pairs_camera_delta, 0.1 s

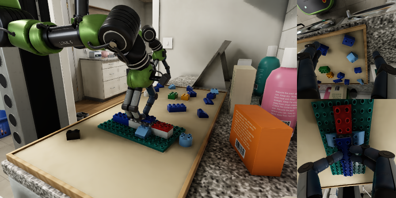R -16 50 495, 2 96 29, -55 25 -80, 14, tips 0 -16 129, 12 15 131, -12 15 131. L 68 -126 982, 7 99 12, 74 -13 66, 124, tips 0 73 146, 12 -69 148, -12 -69 148. Base. Camera 251, 0 -95 -30

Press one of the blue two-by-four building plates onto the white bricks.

R: position x=+0 y=+0 z=+0 grip=-14 thumb thumb_x=+0 thumb_y=+7 thumb_z=-4 index index_x=+0 index_y=-5 index_z=-2 middle middle_x=+0 middle_y=-6 middle_z=-3 | L: position x=+0 y=+0 z=+0 grip=+1 thumb thumb_x=+0 thumb_y=+3 thumb_z=+0 index index_x=+0 index_y=-5 index_z=-1 middle middle_x=+0 middle_y=-5 middle_z=-1 | base forward=+0 left=+0 turn_left=+0.0
